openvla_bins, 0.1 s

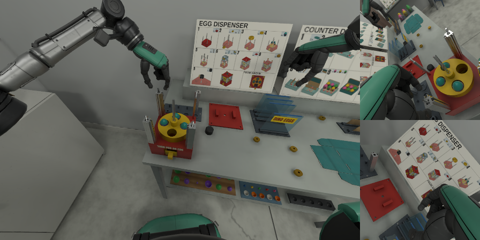R 363 -135 417, -2 67 74, -32 -71 63, 23, tips 15 20 124, 15 74 125, 6 43 74, -10 40 66, -21 39 60. L -79 -121 460, -2 66 75, -99 -12 8, 24, tips 15 -20 124, 15 -74 125, 6 -44 74, -10 -40 66, -22 -39 59. Base. Head -6 41. Camera 1294, 1 -66 -75

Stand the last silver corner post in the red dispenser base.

112 126 138 127 133 134 62 128 128 128 128 128 128 128 128 128 128 128 128 128 128 128 113 129 122 128 118 117 64 128 128 128 128 128 128 128 128 128 128 128 128 128 128 128 128 128 128 128 128
